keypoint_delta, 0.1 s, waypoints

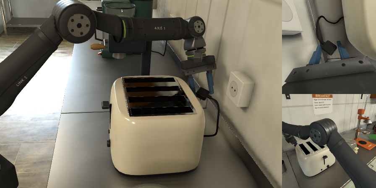R 240 440 839, 25 91 -32, -96 20 -17, 52. Camera 1455, 2 48 88, 100 -5 0

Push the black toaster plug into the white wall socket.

R498460475481516533499513572
